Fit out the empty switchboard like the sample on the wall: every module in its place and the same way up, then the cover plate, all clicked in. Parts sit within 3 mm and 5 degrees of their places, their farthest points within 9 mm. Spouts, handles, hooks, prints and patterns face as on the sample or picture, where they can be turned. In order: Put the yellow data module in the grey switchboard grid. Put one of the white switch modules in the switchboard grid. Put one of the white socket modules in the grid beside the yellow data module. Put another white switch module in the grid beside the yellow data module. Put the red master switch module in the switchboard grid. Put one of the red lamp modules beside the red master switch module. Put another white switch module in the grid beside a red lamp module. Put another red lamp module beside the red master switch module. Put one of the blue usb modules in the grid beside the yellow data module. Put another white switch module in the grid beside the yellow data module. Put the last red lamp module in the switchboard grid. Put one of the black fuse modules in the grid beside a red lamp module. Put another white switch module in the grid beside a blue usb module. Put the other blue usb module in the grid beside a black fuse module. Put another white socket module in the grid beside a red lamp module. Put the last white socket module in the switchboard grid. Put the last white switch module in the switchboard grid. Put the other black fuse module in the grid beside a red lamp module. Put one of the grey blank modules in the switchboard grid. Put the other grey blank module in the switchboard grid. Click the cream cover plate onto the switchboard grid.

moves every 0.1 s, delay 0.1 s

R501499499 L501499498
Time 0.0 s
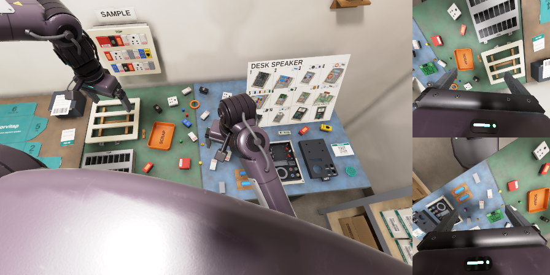C562 R516644314500600500404500530110e550621236 L422634351500600500405500530110e388526296

L500499498
L499499498
L497499498
L495500497
L493501495501499499500
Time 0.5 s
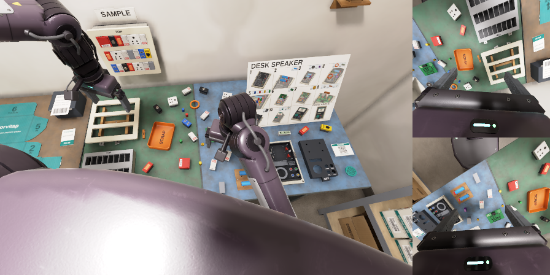C562 R516644314500600500404500530110e550621236 L421634351500600500405500530110e387527296

L491502494e495503493
R500500498 L490503493500499499500e496501494
L490504493500500499500e494503492
L491506491500500498500e492508490
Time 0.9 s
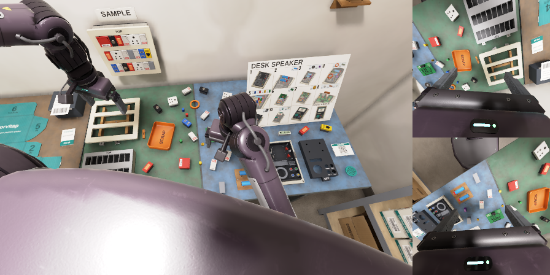C562 R516644314500600500404500530110e550621237 L417635349502600500404501529110e384528292

L493508490500500497500
L495510488500500497500
L498512487500501496500e492515489
L502514486499503496500e492519490
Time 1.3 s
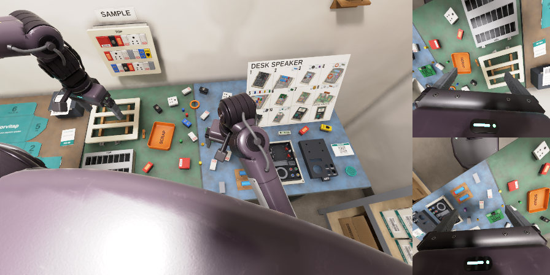C562 R516644314500600500404500530110e550621236 L414639345506600500404505529110e381533287

L507516486499504495500e494521493
L512518485499504494500e496524494
L519519486499506494500e495528495
L526519487499508493500
